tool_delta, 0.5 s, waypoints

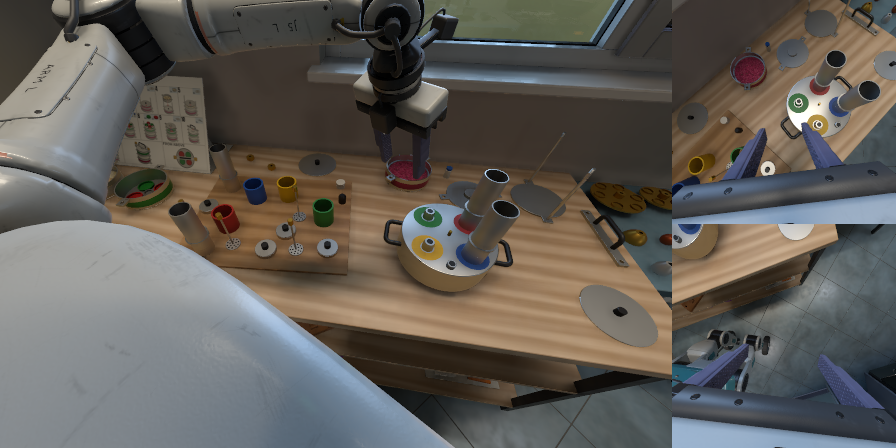R 400 253 -123, 0 100 0, 81 0 -59, 128. L 128 286 410, 27 92 27, 70 0 -71, 64. Base. Head 36 49. Camera 558, 0 75 66, 100 0 0

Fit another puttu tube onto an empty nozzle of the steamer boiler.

R500500500500500500500 L361367459496499510500 B500500500 E500500
